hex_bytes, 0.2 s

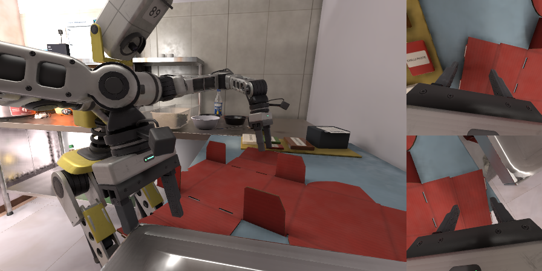R -65 206 265, 26 96 -8, -55 8 -83, 69. L 226 206 688, 17 96 -21, -58 -8 -81, 70. Base. Camera 249, 0 24 97, 100 -1 0

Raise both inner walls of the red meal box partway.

7FC7FF8218008008005E57FD7FC8198008008005C9800800800
